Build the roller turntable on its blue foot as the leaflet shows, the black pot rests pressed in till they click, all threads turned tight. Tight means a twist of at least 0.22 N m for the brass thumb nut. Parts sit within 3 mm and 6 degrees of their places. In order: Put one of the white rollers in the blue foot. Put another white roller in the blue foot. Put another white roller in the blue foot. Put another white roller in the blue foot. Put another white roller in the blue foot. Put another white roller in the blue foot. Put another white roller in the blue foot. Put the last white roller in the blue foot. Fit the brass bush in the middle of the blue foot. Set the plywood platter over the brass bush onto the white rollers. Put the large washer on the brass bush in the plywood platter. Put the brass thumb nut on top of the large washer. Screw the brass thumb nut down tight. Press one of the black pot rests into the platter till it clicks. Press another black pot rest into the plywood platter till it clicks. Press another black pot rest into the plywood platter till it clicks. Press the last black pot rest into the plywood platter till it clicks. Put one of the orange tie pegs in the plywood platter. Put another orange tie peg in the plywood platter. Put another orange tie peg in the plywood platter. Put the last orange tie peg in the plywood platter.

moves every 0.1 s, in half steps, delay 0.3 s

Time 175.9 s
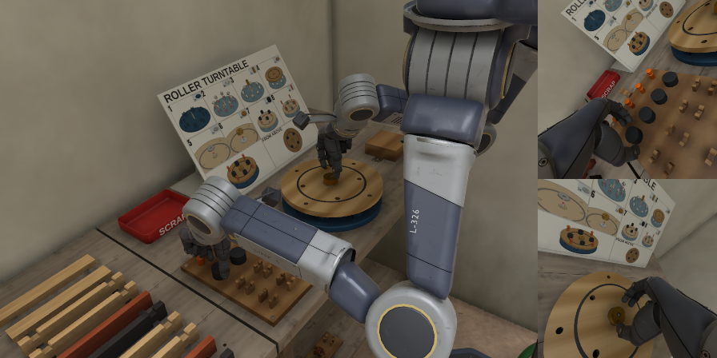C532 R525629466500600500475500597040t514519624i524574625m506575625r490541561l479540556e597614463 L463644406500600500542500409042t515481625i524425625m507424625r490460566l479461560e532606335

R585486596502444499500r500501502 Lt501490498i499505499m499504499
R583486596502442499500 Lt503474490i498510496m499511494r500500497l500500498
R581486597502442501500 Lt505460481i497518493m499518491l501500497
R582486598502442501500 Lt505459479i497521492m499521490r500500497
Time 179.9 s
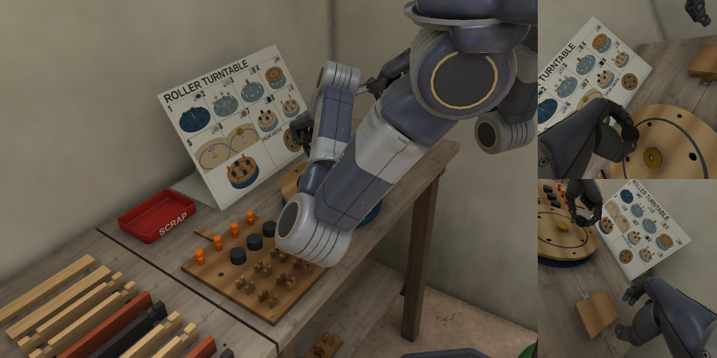C532 R572620523500600500401500517042t515518624i524575625m506575625r490540566l478539560e618618468 L518626475500600499543499410023t514471624i523434625m507432625r489457556l478458551e507605382

Lt506459479m498523489
hold
hold
L501498498
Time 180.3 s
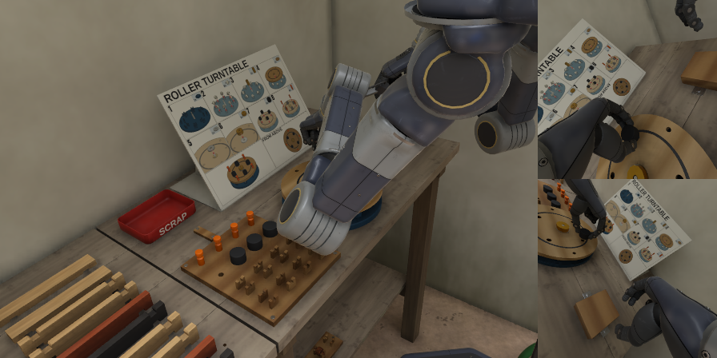C532 R572620523500600500401500517042t515518624i524575625m506575625r490540566l478539560e618618468 L522630480500600500543500410023t514471624i523434625m507432625r489457556l478458551e508605386

hold
hold
L501496496
hold
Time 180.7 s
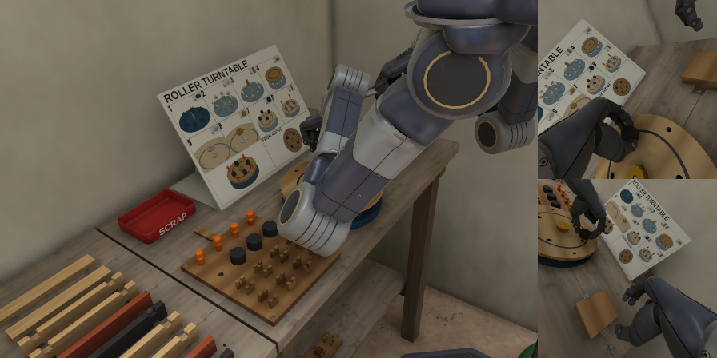C532 R572620523500600500401500517042t515518624i524575625m506575625r490540566l478539560e618618468 L522630480500600500543500409022t515470624i522434625m503433625r489457556l478458551e508605386

hold
hold
L502502499t504460480
L502504499501500498500
L504510499
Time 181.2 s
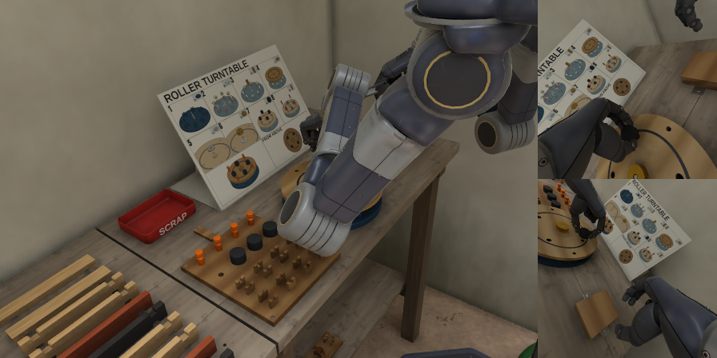C532 R572620523500600500401500517042t515518624i524575625m506575625r490540566l478539560e618618468 L522630480500600500543500409022t515470624i522434625m503433625r489457556l478458551e508605386

L502514499
L501516498
L499514498t503460480
L499508498
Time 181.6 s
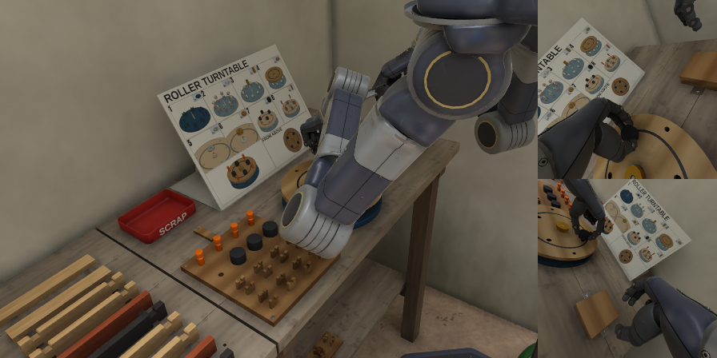C532 R572620523500600500401500517042t515518624i524575625m506575625r490540566l478539560e618618468 L523632480501600501542500409022t515470624i522434625m503433625r489457556l478458551e509606385

hold
hold
hold
L501506498
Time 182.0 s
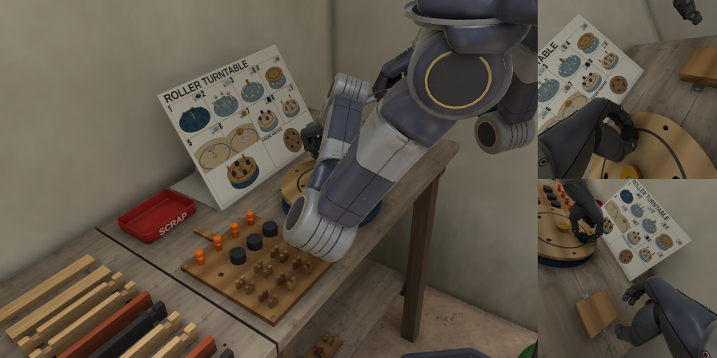C532 R572620523500600500401500517042t515518624i524575625m506575625r490540566l478539560e618618468 L522634480501600501542500409022t514470624i522434625m503433625r489457556l478458551e510607384

L501514498
L501518498t502460480
L501526498
L501532496
L499536496t507459479m503521491
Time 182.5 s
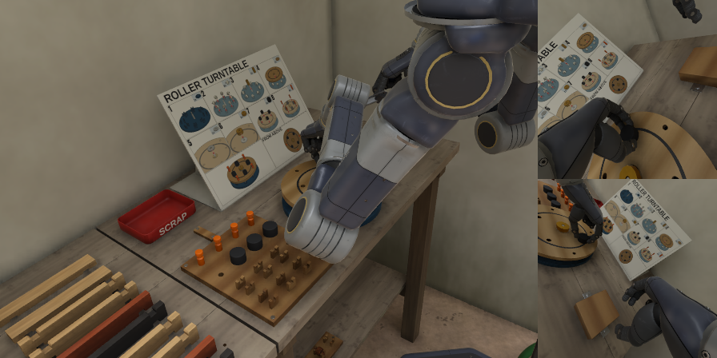C532 R572619523500600500401500517042t515518624i524575625m506575625r490540566l478539560e618618468 L523635480501600501543501409022t514470624i522434625m503433625r489457556l478458551e511607383

L499536496
hold
hold
hold
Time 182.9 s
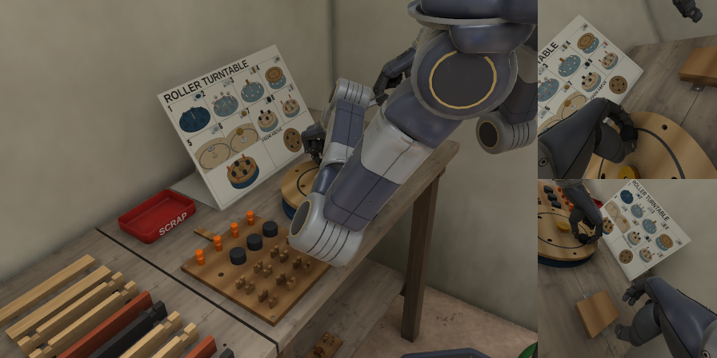C532 R573619523499600500401499517042t515518624i524575625m506575625r490540566l478539560e618618468 L523636480500600503542502409022t514471624i523435625m504433624r489457556l478458551e511608383

L503522497
L503508497
L503498497e491494504
L503490497
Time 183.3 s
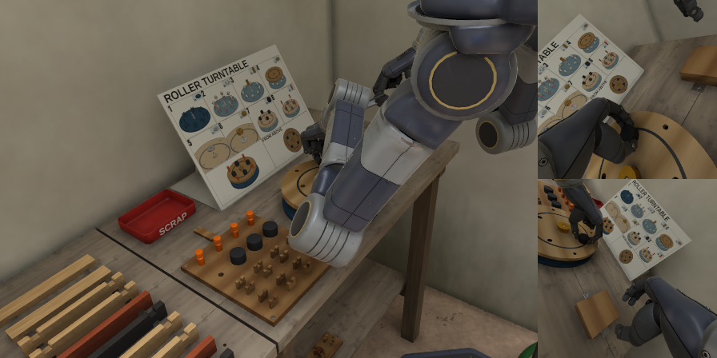C532 R572619523499600500401499517042t515518624i524575625m506575625r490540566l478539560e618618468 L522636480500600502543502410022t515471624i523435625m506433624r489457556l478458551e511608383

L503488497
hold
hold
hold
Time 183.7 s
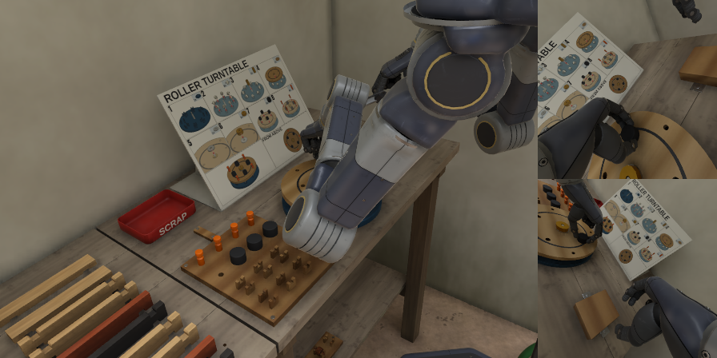C532 R572620524500600500401500517042t515518624i524575625m506575625r490540566l478539560e618618468 L522635480501600500543500410023t515471624i524435625m507433625r489457556l478458551e510607384

L501498498
L501502498t504467486i498516494m499517493
Lt501488497i499506499m500506498
Lt500501500i500499500m500499500
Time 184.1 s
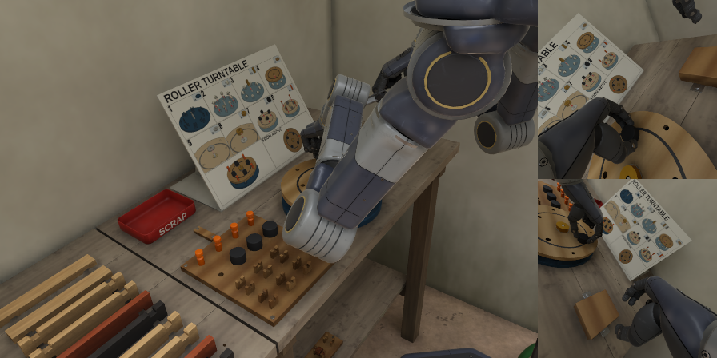C532 R572620523500600500401500517042t515518624i524575625m506575625r490540566l478539560e618618468 L522635480501600501542500409023t515471624i524435625m507433625r489457556l478458551e510607384

Lt500502500i499498500m500498500
Lt500502500i499497500m500497500
Lt500503500i499496500m500497500
Li500497500
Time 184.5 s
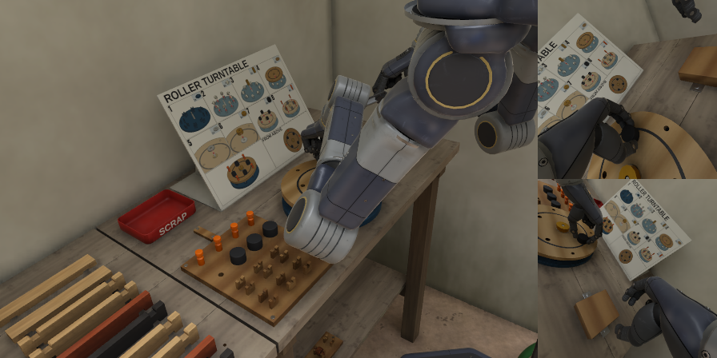C532 R572620523500600500401500517042t515518624i524575625m506575625r490540566l478539560e618618468 L523635480501600501542500409027t515474624i524433625m507431625r489457556l478458551e510607383

Lt500503500i500499500m500500499r500501502l500500502
L499496498m500502500r500502504
L499482498t500501500r500501503l501502505
L498466494t501505500i500495500m500496500r500501506l501501503
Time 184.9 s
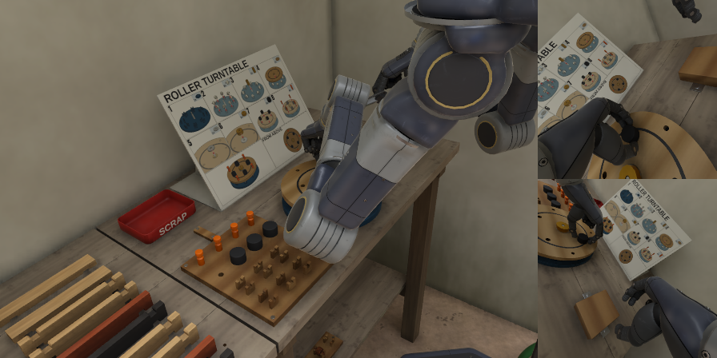C532 R572620523500600500401500517042t515518624i524575625m506575625r490540566l478539560e618618468 L523635480501600501542500409033t514476624i523429625m507428625r490457556l478458551e510607383

L488464478m500495500l501502504
L471470460r500500503
L450484435t500501500r500500502l501501503e504508435
L433496412r500500502e518512411
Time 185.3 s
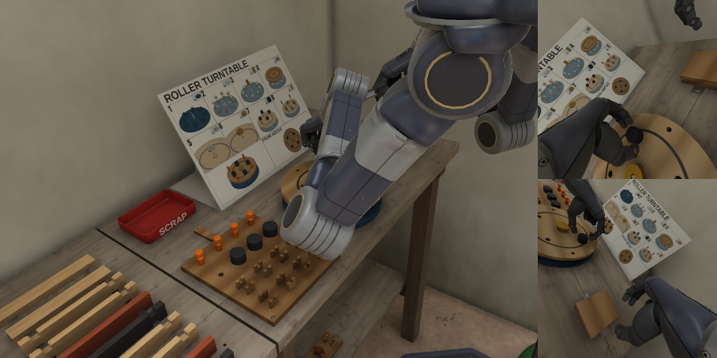C532 R572620523500600500401500517042t515518624i524575625m506575625r490540566l478539560e618618468 L522630479501600501542500409038t515480624i523427625m507427625r490459562l478460556e509606384

L425500402498500501500e532514403
L422500400r500500501l500500501e538508407
L422502400e535502412
L422502400e532494417
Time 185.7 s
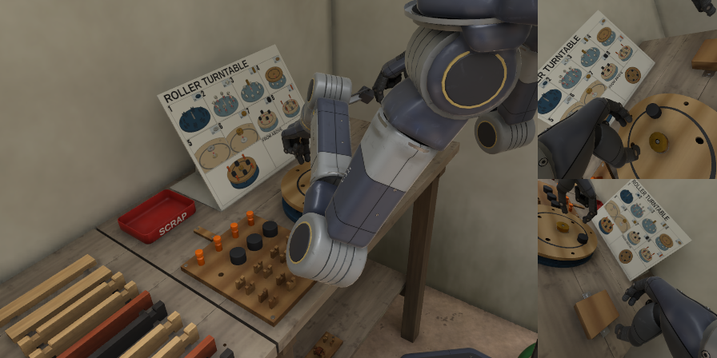C532 R572620523500600500401500517042t515518624i524575625m506575625r490540566l478539560e618618468 L510627463501600501543500410043t515482624i523425625m507425625r490459565l479461559e511608371

L420500399499500502500e527486423
L422500399
L422502399
L425506404
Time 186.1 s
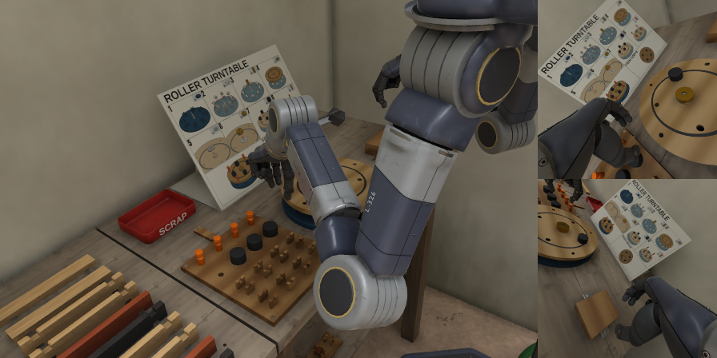C532 R572620523500600500401500517042t515518624i524575625m506575625r490540566l478539560e618618468 L492628442501600501542500409043t515482624i523425625m507425625r490459566l479461560e519609351

L440524423
L459542447
L480544472
L496534491
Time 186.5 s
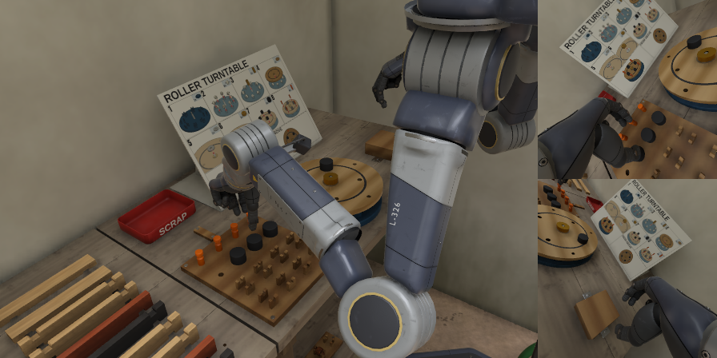C532 R572619523500600500401500517042t515518624i524575625m506575625r490540566l478539560e618618468 L475629420500600500542500409043t515482624i523425625m507425625r490459566l479461560e525605337

L502518499
L502506499
hold
hold
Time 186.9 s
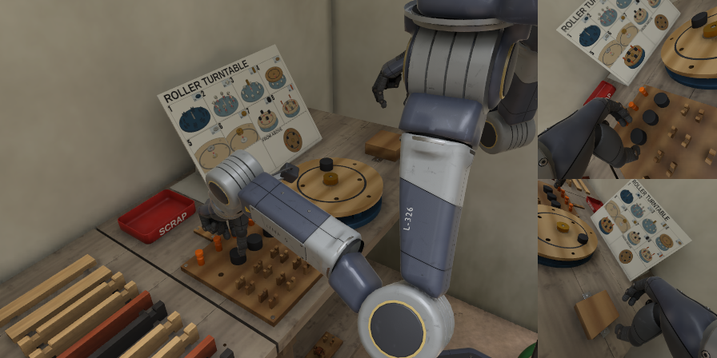C532 R572620523500600500401500517042t515518624i524575625m506575625r490540566l478539560e618618468 L471638415500600500542500409043t515482624i523425625m507425625r490459566l479461560e530605335

L502514499
L502528499
L502530499
L502524499t500496500i500504500m500504500
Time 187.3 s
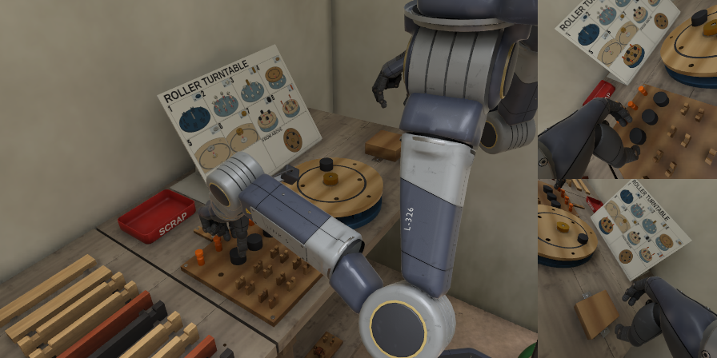C532 R572619523500600500401500517042t515518624i524575625m506575625r490540566l478539560e618618468 L471638415500600500542500409043t515482624i523425625m507425625r490459566l479461560e530606335

L502512499t500488500i500512500m500512500
Li500512500m500512500
L502500499t500491500i500506500m500505500
Lt500494498i499504498m499504498
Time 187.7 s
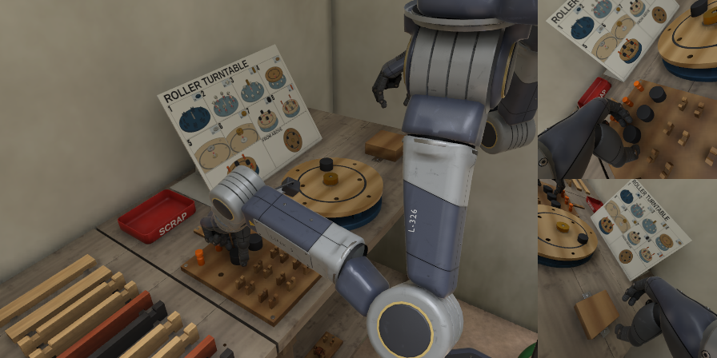C532 R572620523500600500401500517042t515518624i524575625m506575625r490540566l478539560e618618468 L471645415500600500542500409038t515480624i524427626m507427625r490459566l479461560e533607336

Lt502477492i498512496m499511495r500500498l500499498
Lt504463483i497520493m499519491r500500497l501500497
Lt505459480i497522492m499521490r500500497l501500497
Li497523491m499522490r500500497l501499497
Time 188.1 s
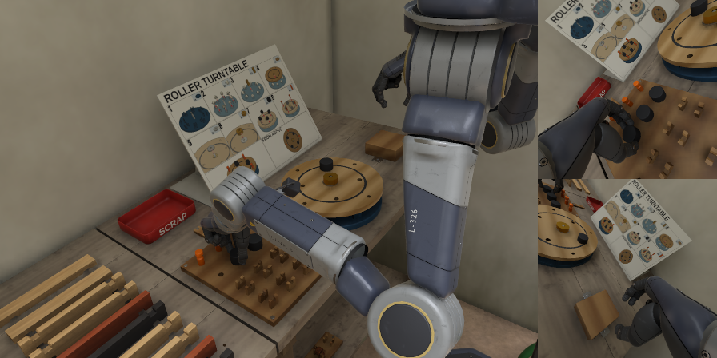C532 R572620523500600500401500517042t515518624i524575625m506575625r490540566l478539560e618618468 L471645416500600500542500409026t515474624i523434625m506433625r490459566l479461560e533607336

Lr500500497l501499497
Lr500500497
Lr500499497l500500498
hold
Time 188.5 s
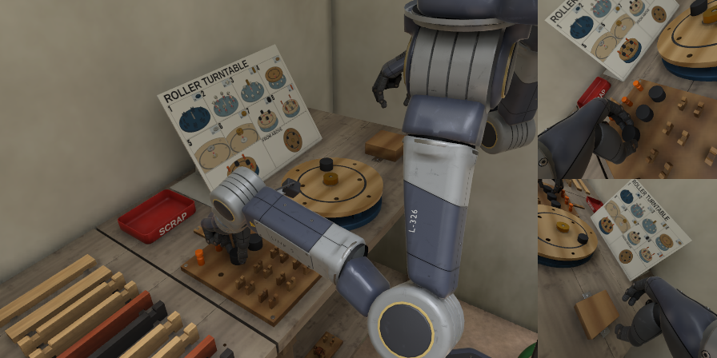C532 R572620523500600500401500517042t515518624i524575625m506575625r490540566l478539560e618618468 L471645415500600500542500409023t515471624i523434625m505434625r490459561l479460555e533607336

Lr500499497l500500498
hold
hold
Lt504461481r500499499l500499499
hold
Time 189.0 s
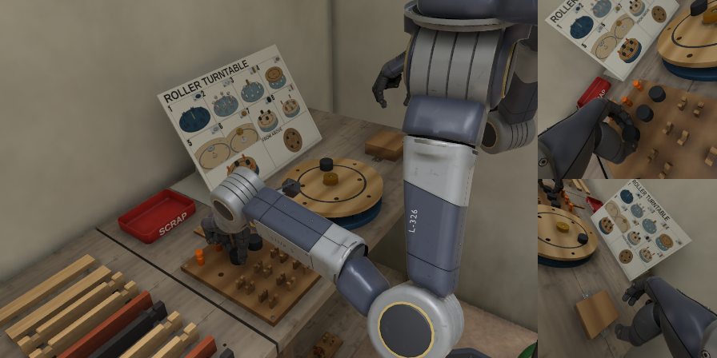C532 R572620523500600500401500517042t515518624i524575625m506575625r490540566l478539560e618618468 L471645415500600500542500409023t516471624i523434625m505434625r490459558l479460553e533607336

hold
L502484499e488494493
L502462501
L505436503
L515420509
L537428523
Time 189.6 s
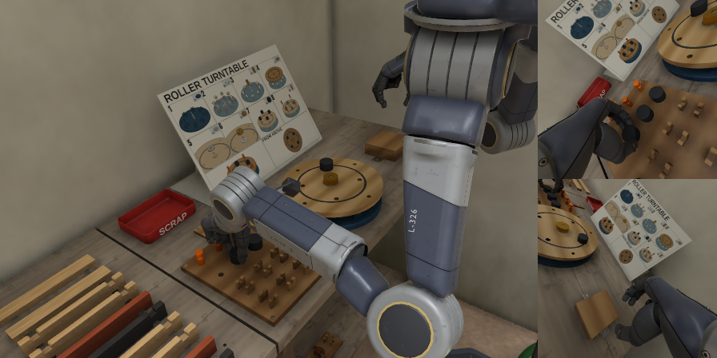C532 R572620523500600500401500517042t515518624i524575625m506575625r490540566l478539560e618618468 L471643415500600500542500409023t515471624i523434625m505434625r490458556l478459551e531606335

L561448542
L581474557
L594492566
L599498569e505522542
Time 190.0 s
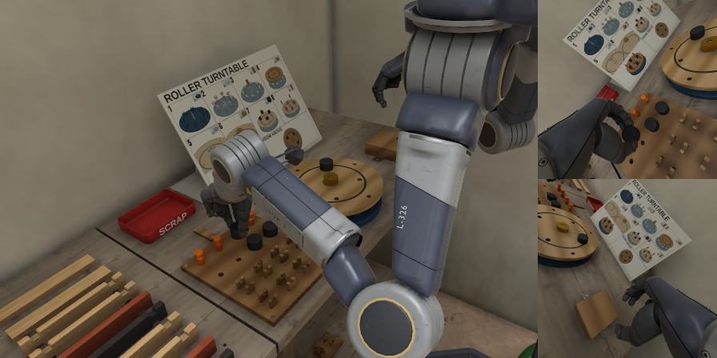C532 R572619523500600500401500517042t515518624i524575625m506575625r490540566l478539560e618618468 L475629418500600500542500409023t515471624i523434625m505434625r490458556l478459551e526604335

L598500567
L596500568t503461481l500499500
L596500568
L594498566
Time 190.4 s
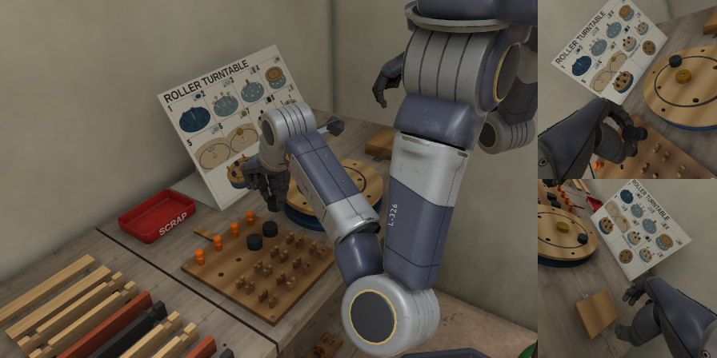C532 R572619523500600500401500517042t515518624i524575625m506575625r490540566l478539560e618618468 L497625434500600500542500409023t515471624i523434625m505434625r490458556l478459551e527610345

L589498563e537528579
L583500555e528520569
L575502549e479500555
L568502546e448488555
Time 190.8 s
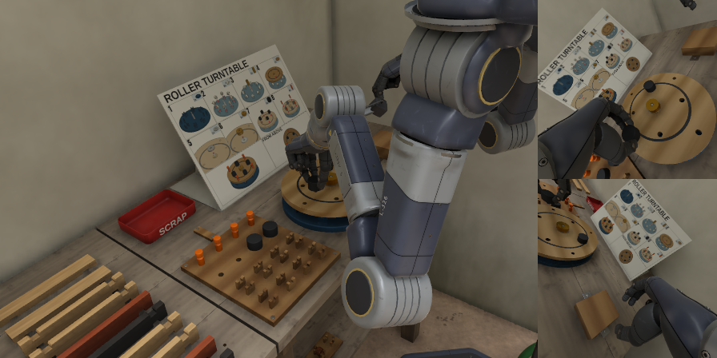C532 R572620523500600500401500517042t515518624i524575625m506575625r490540566l478539560e618618468 L518625449500600500542500409023t515471624i523434625m505434625r490458556l478458551e532616362

L561504544e463490555
L552510534
L532518519
L514520507
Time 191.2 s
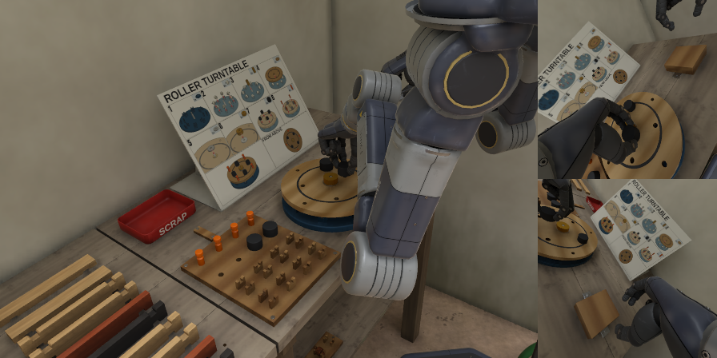C532 R572620523500600500401500517042t515518624i524575625m506575625r490540566l478539560e618618468 L532626459500600499543500410023t515471624i523434625m505434625r490458556l478458551e527616371

L506512498
L501504498
L499500498
hold
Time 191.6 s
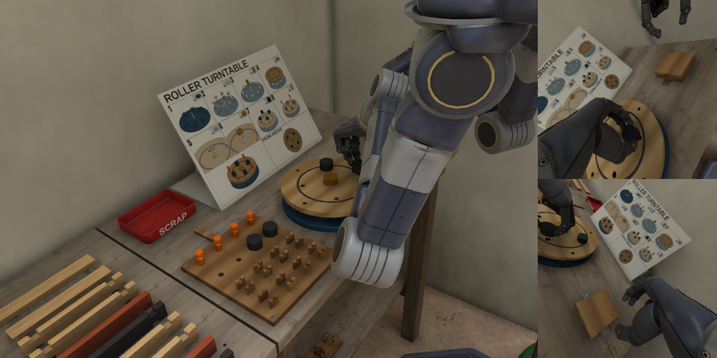C532 R572620523500600500401500517042t515518624i524575625m506575625r490540566l478539560e618618468 L539629465500600500543500410023t515471624i523434625m505434625r490458556l478458551e527616376

hold
L501508498
L501516498
L501518498
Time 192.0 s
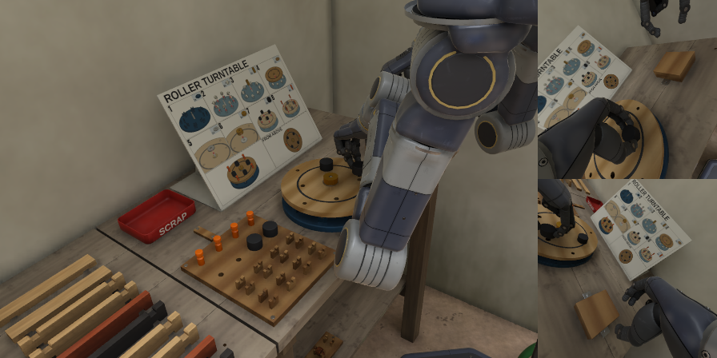C532 R572620523500600500401500517042t515518624i524575625m506575625r490540566l478539560e618618468 L539630465500600500542500409023t515471624i523434625m505434625r490458556l478458551e527616376

L501514498t502461481
L501508498
hold
hold
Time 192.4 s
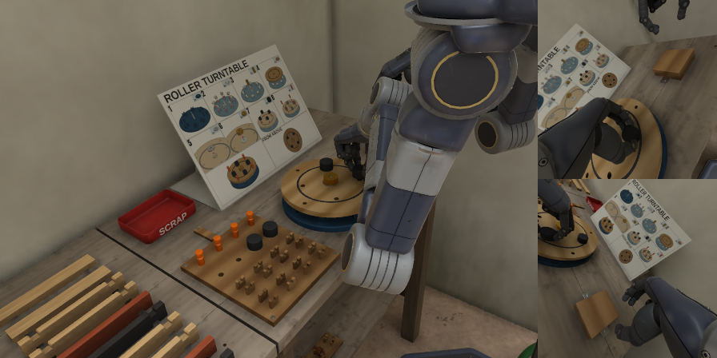C532 R572620523500600500401500517042t515518624i524575625m506575625r490540566l478539560e618618468 L540633465500600500542500409023t515471624i523434625m505434625r490458556l478458551e530617374

hold
hold
hold
L499500496
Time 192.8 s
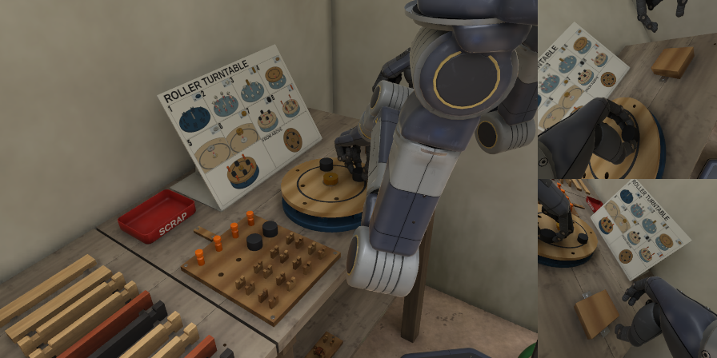C532 R572620523500600500401500517042t515518624i524575625m506575625r490540566l478539560e618618468 L540634465500600500542500409023t513471624i523435625m505433625r490458556l478458551e531617373

hold
hold
Lt506461481m500523489
hold
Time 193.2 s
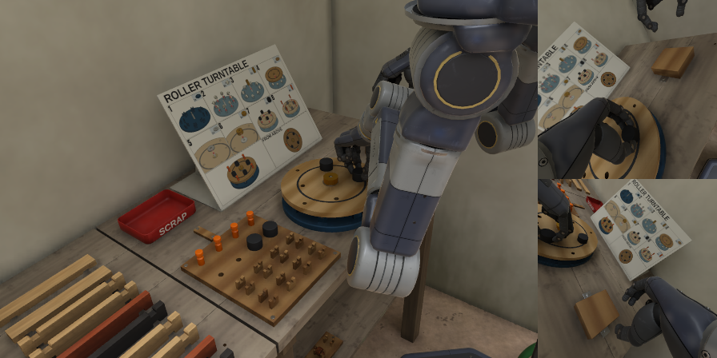C532 R572620523500600500401500517042t515518624i524575625m506575625r490540566l478539560e618618468 L540634464500600500542500409023t513471624i523435625m505433625r490458556l478458551e531617373

L499500498
L499506498
L501514498
L500520500
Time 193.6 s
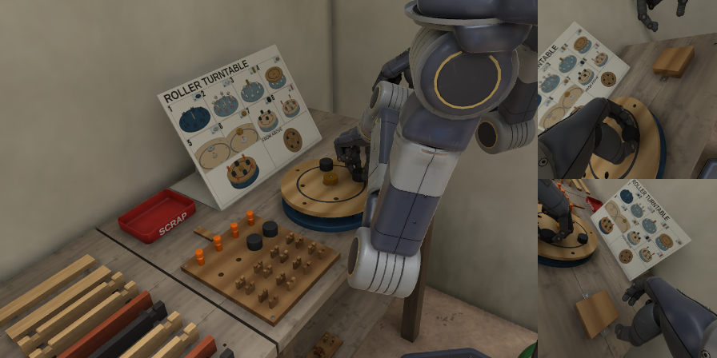C532 R572620523500600500401500517042t515518624i524575625m506575625r490540566l478539560e618618468 L539634464500600500542500409023t513472624i523435625m507433625r490458556l478458551e531617372

L500526500
L500532500t507459481m498521491
L500538500
L498536501
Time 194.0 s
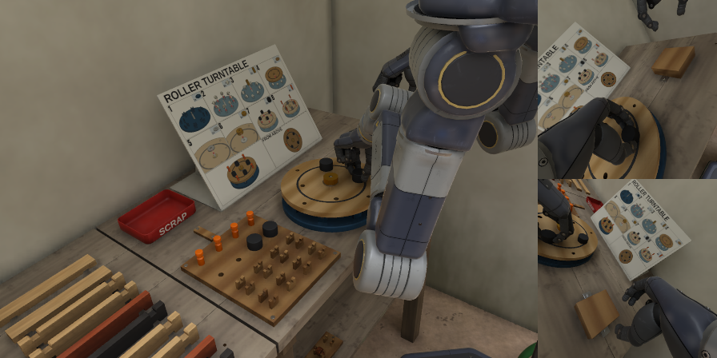C532 R572619523499600500401499517042t515518624i524575625m506575625r490540566l478539560e618618468 L539635465500600501542501409023t513472624i523436625m507434625r490458556l478458551e533617371

hold
hold
L498522499
L498508501
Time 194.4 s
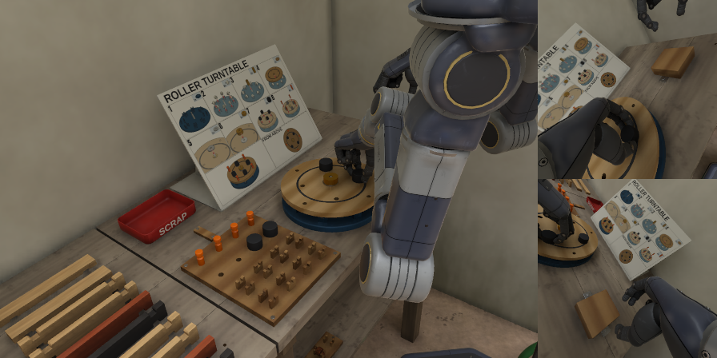C532 R573619523499600500401499517042t515518624i524575625m506575625r490540566l478539560e618618468 L540636465499600502542502409022t512472623i523436625m504434624r490458556l478458551e535618370

L498498501
L498490499
L499490498
L501492496
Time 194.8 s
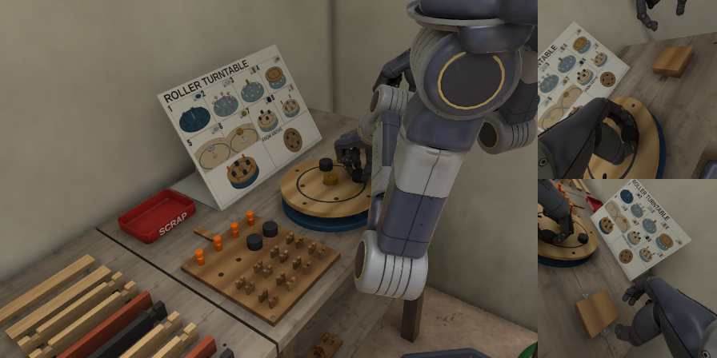C532 R572620523500600500401500517042t515518624i524575625m506575625r490540566l478539560e618618468 L539635465500600500542500409023t513472624i523436625m504435625r490458556l478458551e533618372

hold
hold
L501498498
L501502498t505468487i498516494m501516493
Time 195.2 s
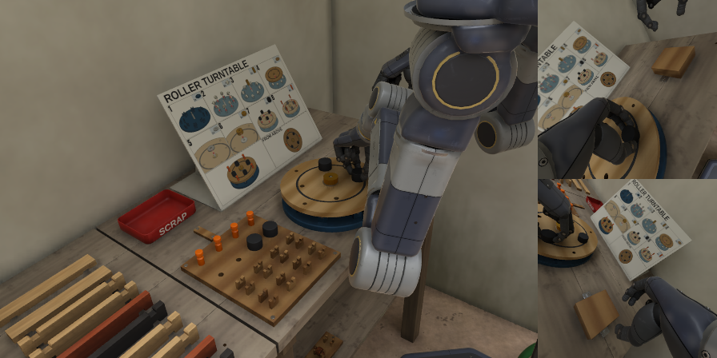C532 R572620524500600500401500517042t515518624i524575625m506575625r490540566l478539560e618618468 L539635465500600500542500409023t513472624i523436625m504434625r490458556l478458551e532617372

Lt501488497i499506498m501506498
Lt500501500i500499500m500499500
Lt500502500i500498500m499498500
Lt500502500i500497500m499497500
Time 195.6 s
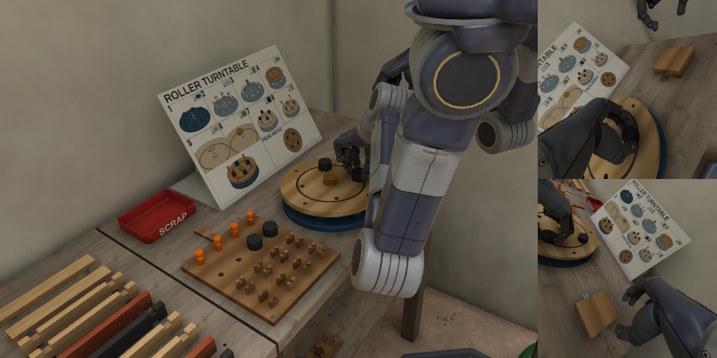C532 R572619523500600500401500517042t515518624i524575625m506575625r490540566l478539560e618618468 L539635465500600500542500409023t513473624i523436625m504434625r490458556l478458551e533617372

Lt500503500i500496500m500496500
Lm500498500
Lt501502500i500499500m501500500r500501502l500501501
L499498498t502500500l501502503
